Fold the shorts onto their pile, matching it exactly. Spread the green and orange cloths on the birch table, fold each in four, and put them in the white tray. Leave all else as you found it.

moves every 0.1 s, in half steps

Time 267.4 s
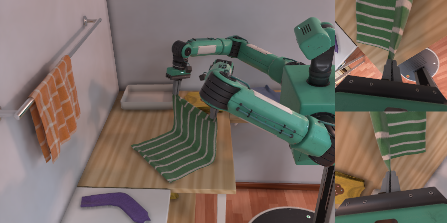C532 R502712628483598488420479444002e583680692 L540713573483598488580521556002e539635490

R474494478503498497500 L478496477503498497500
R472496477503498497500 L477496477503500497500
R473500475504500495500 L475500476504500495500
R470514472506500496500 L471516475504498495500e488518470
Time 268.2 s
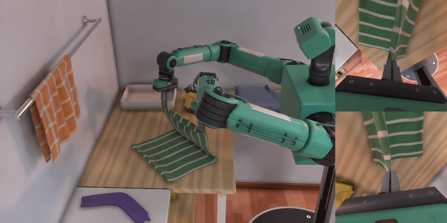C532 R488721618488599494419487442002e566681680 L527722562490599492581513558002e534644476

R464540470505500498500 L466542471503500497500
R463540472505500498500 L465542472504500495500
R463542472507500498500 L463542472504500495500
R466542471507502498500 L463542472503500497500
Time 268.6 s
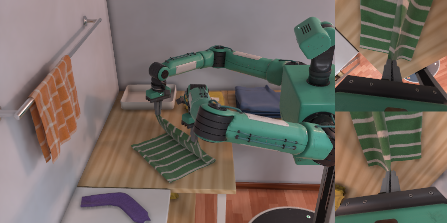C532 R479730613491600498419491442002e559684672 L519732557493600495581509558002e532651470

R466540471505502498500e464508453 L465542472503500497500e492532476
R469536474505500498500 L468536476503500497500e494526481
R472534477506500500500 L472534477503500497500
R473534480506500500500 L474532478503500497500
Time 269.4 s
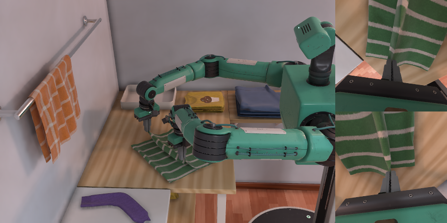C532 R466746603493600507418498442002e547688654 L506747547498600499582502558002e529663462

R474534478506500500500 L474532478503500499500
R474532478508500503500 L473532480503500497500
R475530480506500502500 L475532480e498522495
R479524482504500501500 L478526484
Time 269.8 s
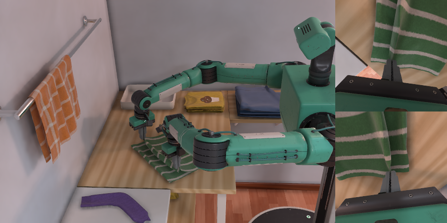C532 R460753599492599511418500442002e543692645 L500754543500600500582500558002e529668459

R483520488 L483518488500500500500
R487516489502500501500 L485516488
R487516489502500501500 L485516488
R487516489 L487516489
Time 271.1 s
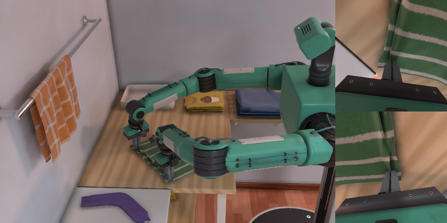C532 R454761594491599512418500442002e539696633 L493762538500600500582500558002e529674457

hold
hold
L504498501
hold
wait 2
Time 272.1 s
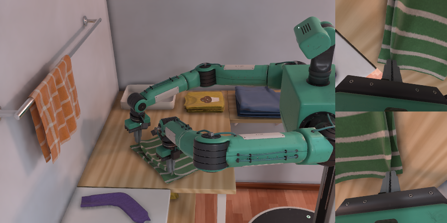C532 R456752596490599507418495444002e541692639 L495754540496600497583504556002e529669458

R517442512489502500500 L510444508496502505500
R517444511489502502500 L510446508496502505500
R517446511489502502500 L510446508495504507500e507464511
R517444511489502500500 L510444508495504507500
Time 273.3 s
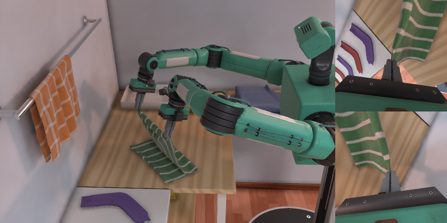C532 R458710602467593482419463454002e551679661 L492711543468593482581537546002e537641465

R490412505487506525500 L481414499485504524500e522454523
R492412505487506525500 L481412499485504524500e522456523
R492412505487504525500 L482412502487506523500e524456522
R490414505487504523500 L480414501487506523500e525458520
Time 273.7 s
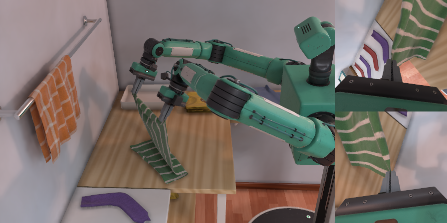C532 R456692603451584475426445461002e555675667 L487693543452584475575554538002e542631469

R481422499487504523500 L474424495487504525500
R470430494487504523500 L465430490489502526500
R467438492489502526500 L460436488489502526500
R467436490489502526500 L460436488489502524500
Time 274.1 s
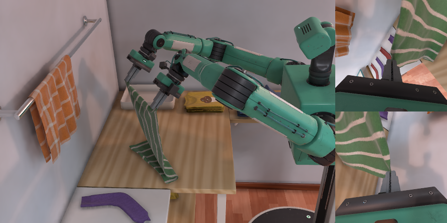C532 R450677603437571469436430468002e556673667 L479679542437571469564570531002e546625472

R469434491489504526500 L464434489489502526500e517478512
R469434491489504526500 L465434490489504526500e517476512
R469434491489502526500 L464434489489504526500e514480514
R469434493489502526500 L462434488489502524500
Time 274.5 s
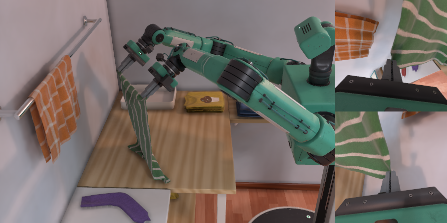C532 R443664601425556465449417476002e555672666 L471665540425557465551583524002e550620474

R469434493489504524500 L464434489489502526500
R471436492489504524500 L465436490489502524500
R478442490491502520500e494492487 L476444491491502520500
R484450492492502516500 L484450492495502515500
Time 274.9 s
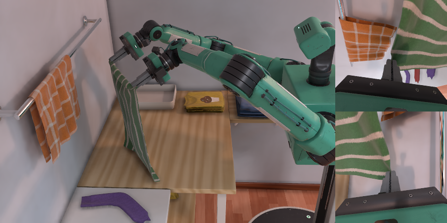C532 R436652600417542463462409483002e554671663 L464653538417542463538591517002e552617475

R490454492495500513500 L488456491495502513500
R490458492496500511500 L489458490495500513500e508490507
R488456491493500512500 L487458489495500513500
R488460491494500511500 L490458492496500511500
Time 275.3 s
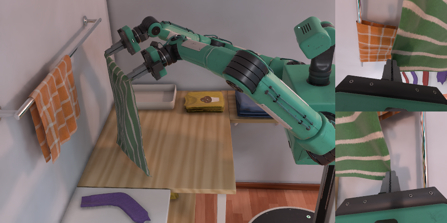C532 R434643599414533461470406487002e552669661 L461644537414533462530594514002e554614476

R493474495497500508500 L494474494497500508500
R499488496 L499490497
hold
hold
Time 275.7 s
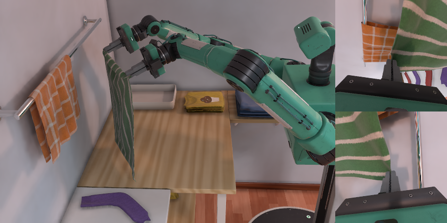C532 R433641598413531461471405487002e552668659 L460642537413531462528595513002e555614476

hold
L503498497
R505498498 L504498495
hold
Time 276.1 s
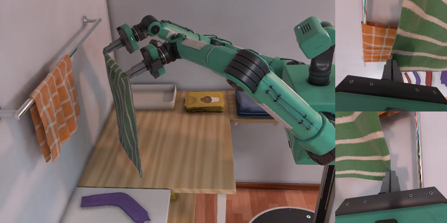C532 R433641598413531461471405487002e552668660 L461642536413531462528595513002e555614476

hold
hold
hold
hold
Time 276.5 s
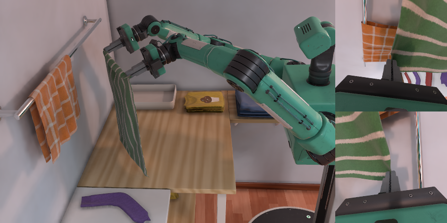C532 R433641598413531461471405487002e552668660 L461642536413531462528595513002e555614476

hold
hold
hold
hold
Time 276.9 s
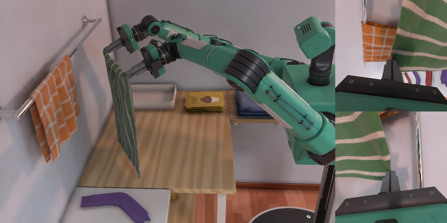C532 R433641598413531461471405487002e552668660 L461642536413531462528595513002e555614476

hold
hold
hold
hold
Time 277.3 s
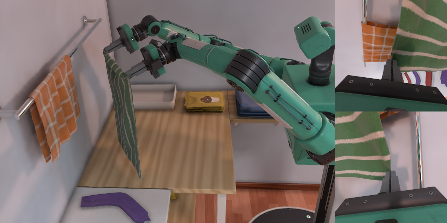C532 R433641598413531461471405487002e552668660 L461642536413531462528595513002e555614476

hold
hold
hold
hold
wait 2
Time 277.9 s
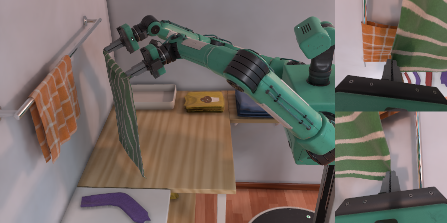C532 R433641598413531461471405487002e552668660 L461642536413531462528595513002e555614476

hold
hold
hold
hold
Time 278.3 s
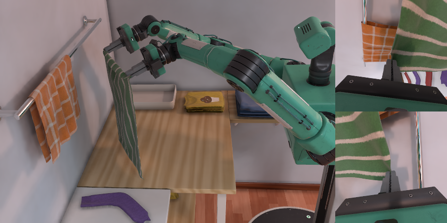C532 R433641598413531461471405487002e552668660 L461642536413531462528595513002e555614476

hold
hold
R503506497 L503506497
R503516497501500498500 L503516497501500498500
R503522499 L503522499501500496500
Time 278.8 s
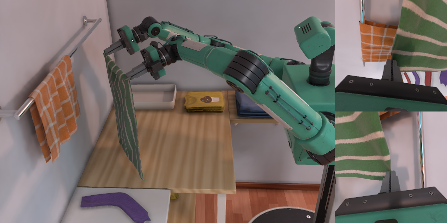C532 R433643598414532461471405487002e552669660 L461644536413532462529595513002e554614476

R503522499501500496500 L503522499501500496500
R503520499 L503520499
R504516499503500499500 L505518498501500498500
R516510504503500499500 L516510504501500496500e500502506
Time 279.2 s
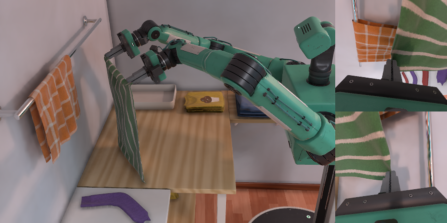C532 R433648598414534462469406486002e552671661 L461649536414534462531594514002e553616475

R529504508501500496500 L529504508e505496508
R538500514 L536498513501500498500e505494508
R538498514501500498500 L536498513e504494508
R534498512501500498500 L534500512501498496500
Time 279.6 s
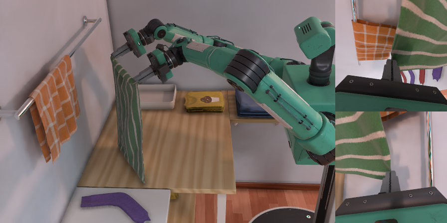C532 R440648601415536462467407486002e556672666 L468649539415536462533593514002e555614476

R532500512501500496500 L534502512
R534500512 L535500510501500496500
R536498513503500499500 L535498510
R536498511503500497500 L536498511503500499500
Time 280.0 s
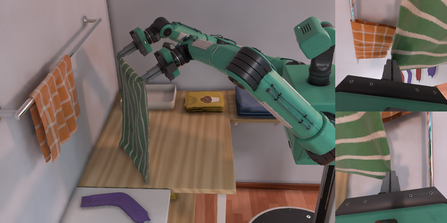C532 R447649605415538463466407484002e560672671 L475649542416538462535592515002e556613477

R535498510e517498519 L536500513503500499500
R536502511501498496500e522496523 L536504513501500496500
R539506514502500494500e522500523 L538508514502500494500
R539508514502500494500e522506523 L539508514502500494500
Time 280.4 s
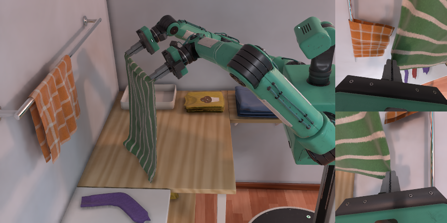C532 R455650608417541463462409483002e564672677 L482651546417541463538591517002e558611478

R539508514502500494500 L539508514502500494500
R539508514502500494500 L540508512502500494500
R540508512504500495500 L540508512504500495500e507496511
R539506514504498495500 L540508512504500495500
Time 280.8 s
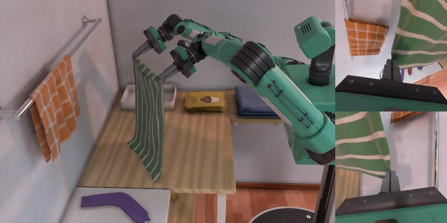C532 R463652611418545464459411482002e570673682 L490653549418545464541589518002e559610480

R539506514502498494500 L539508514502498494500
R539514514503500492500 L539516514503498492500
R539524514505500491500 L541526515503500491500
R541528515506500489500 L540530512504500489500
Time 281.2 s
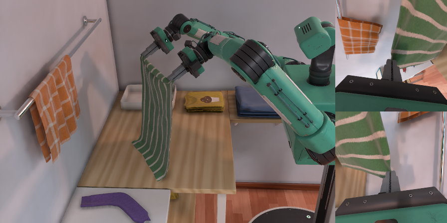C532 R471656615421550465454413479002e575674686 L498657553421550465546586520002e559610482

R542528513504500489500 L542528513504500489500
R542528513504500489500 L541526515506500489500
R541528515506500489500 L541528515506500489500e495504513
R541534515507500488500 L541534515507500488500
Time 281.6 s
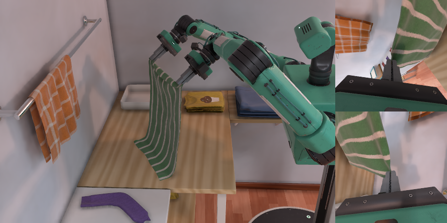C532 R479663619425557467448418477002e580675690 L507664557425558467553582524002e558610484

R541540515505500485500e524500515 L541540515505500485500
R539542514505500485500 L539544514505500485500
R539540514508500484500 L538542514507500486500
R539542514508500484500 L539542514507500486500
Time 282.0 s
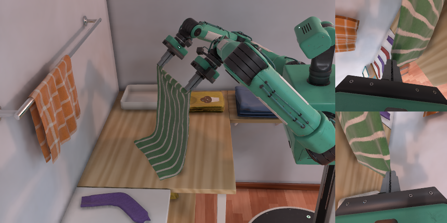C532 R487672623432567470439425473002e586676694 L515673560432567470561575527002e556613486

R542542513507498486500 L540542512507500486500
R541542515507500486500 L541542515506500483500
R541540515506500483500 L541542515506500483500e487516512
R539540514506500483500 L541542515507500486500
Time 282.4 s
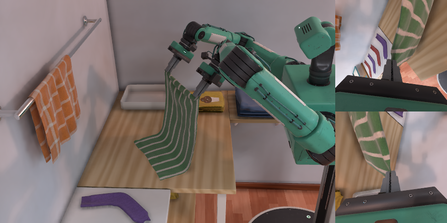C532 R495681626440575473431434470002e591678697 L523682564440575473569566531002e553616488

R541540515507500486500 L541542515507500486500
R539540514507500486500 L539540514508500484500
R538540514508500484500 L536540511506500483500
R536538513509500482500 L536538511508500484500
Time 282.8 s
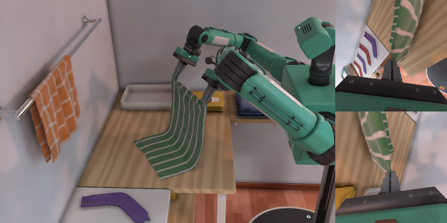C532 R503690630448583477425444467002e595680699 L531691567449583477576556534002e549620490

R536536513509500482500 L536538513508500484500
R538536514506500483500e513500505 L536538513508500484500
R538538514506500483500e515498505 L536540513506500483500
R538538514508500484500 L538538514508500484500
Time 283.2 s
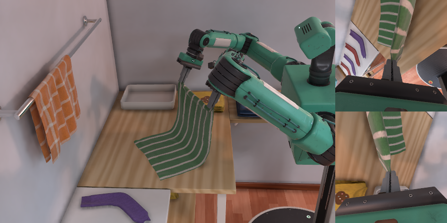C532 R511699633459589482418455464002e599680700 L538700571459589481581545536002e545625492

R536536513508500484500 L536536513508500484500e482524508
R531530509507500486500 L532532512507500486500e485520507
R527526508507500488500 L527528508505500487500e485520505
R524524509507500488500 L523524506505500487500
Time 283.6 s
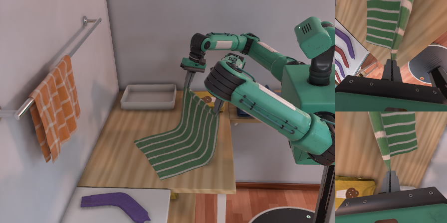C532 R517706635468594486414465462002e601680701 L544706573468594485586535538002e542629493

R523522508505500487500 L523522506507500488500
R523522506504500489500 L523522508507500488500
R521520506506500489500 L521522506506500489500
R516512504 L514514503
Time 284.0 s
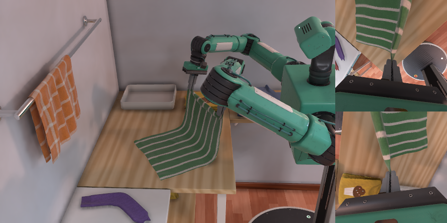C532 R521711637476596490412474461002e602681702 L549711575476596489588526540002e540634494

hold
L503498499501500498500
hold
R501498498
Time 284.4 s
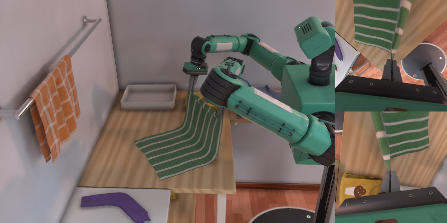C532 R521711637476597490412474461002e602681702 L549711575477597490588525540002e539635493

hold
R501498498
R501498498
hold
R501498498
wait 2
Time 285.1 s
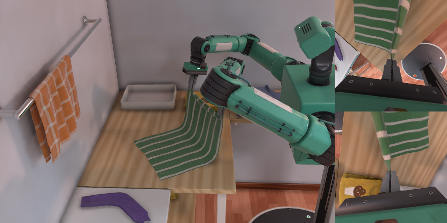C532 R521711638476597490412474461002e602681702 L549711575477597490588525540002e539635493

hold
hold
R488498491501498496500 L491500490501500498500
R472498483502496494500 L478500484501498496500
R464500476502496494500 L471502479502498494500
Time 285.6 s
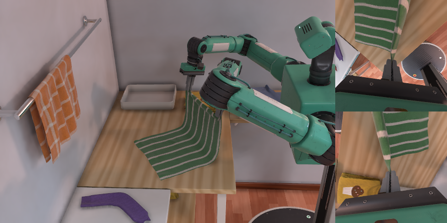C532 R517711636479597490412477459002e597681700 L546712574479597490588524541002e538636491

R466500477504498495500 L473502482504496495500
R469498480504498495500 L476500483504496495500
R468498482502496494500 L476498483502498494500
R467500479501496496500 L475500482502498494500
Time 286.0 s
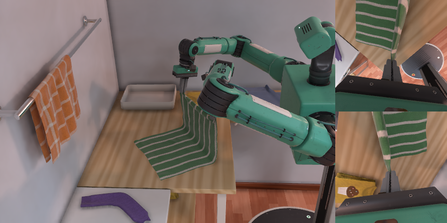C532 R510711632483598491412481457002e588681695 L540712570483598492588519543002e536639485

R465502479503498497500 L473502482502496494500
R465514479505498498500 L469516480e492516476
R467528479506500496500 L467528479503500497500e489522477
R466536481 L465536479503500497500e487530476
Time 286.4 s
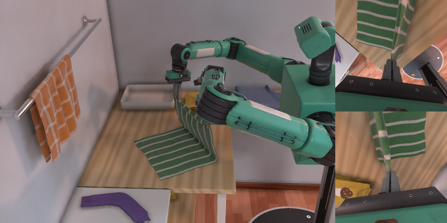C532 R502716628486599494412485456002e579681690 L533717566486599493588516544002e534642480

R465534479503500497500 L464536481504500495500e487532478
R465534479505500498500 L464536481
R465536479505500498500 L464534481501500496500
R464536481505500498500 L467536479501500496500
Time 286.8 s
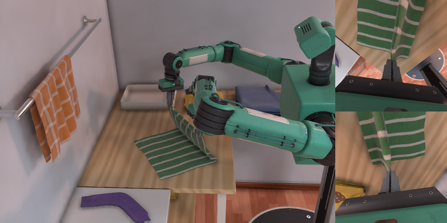C532 R494724624488599497411488455002e572683685 L525725563489599494589512545002e532648475

R464534481505500498500 L465536479501500496500
R467536479 L465536479503500497500
R467536479505500498500 L465536479504500495500
R465534479505500498500 L466536481
